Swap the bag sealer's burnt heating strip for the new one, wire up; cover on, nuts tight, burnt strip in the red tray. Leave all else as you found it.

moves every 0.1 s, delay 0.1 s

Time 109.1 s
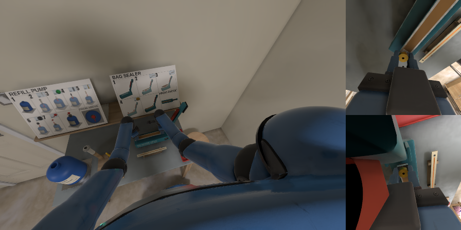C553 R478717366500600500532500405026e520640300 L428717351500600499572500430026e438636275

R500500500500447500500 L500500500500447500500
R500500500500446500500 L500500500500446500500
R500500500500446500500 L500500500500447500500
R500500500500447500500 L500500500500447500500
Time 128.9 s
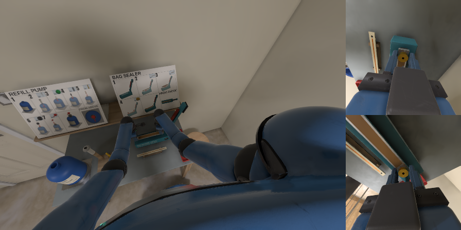C553 R478717365500600500520500598033e520640300 L428717350500600500473500596033e438637274

R500500500500543500500 L500500500500543500500
R500500500500551500500 L500500500500551500500
R500500500500553500500 L500500500500552500500
R500500499500553500500 L500500499500553500500
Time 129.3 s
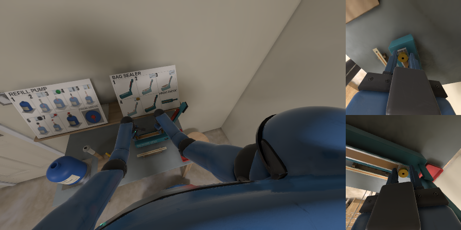C553 R478717365500600500575500567033e520640300 L428717351500600500536500593033e438637274

R500499499500553500500 L500499499500553500500
R500499500500553500500 L500499499500553500500
R500500500500553500500 L500500500500554500500
R500500500500553500500 L501500500500553500500
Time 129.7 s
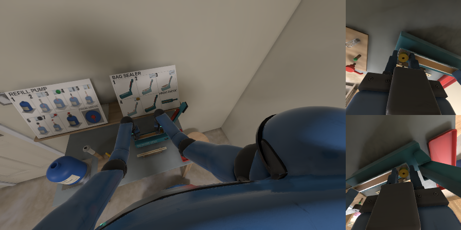C553 R478717366500600500598500481033e520640300 L428717350500600500596500527033e438637274

R500500500500553500500 L501499500500553500500
R500500500500553500500 L500500500500553500500
R500500500500553500500 L500500500500553500500
R500499500501553500500 L500499499500553500500
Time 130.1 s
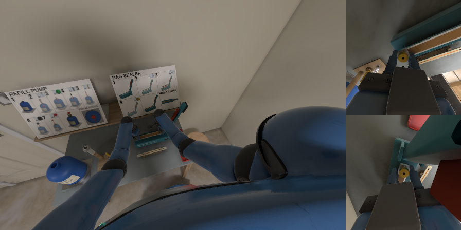C553 R478717366500600500561500421033e520640300 L428717350501600500591499458033e438636274

R500499500501550500500 L500500499500550501500
R500500499500530500500 L500500500500531501500
R500500499500510500500 L500500500500510500500
hold
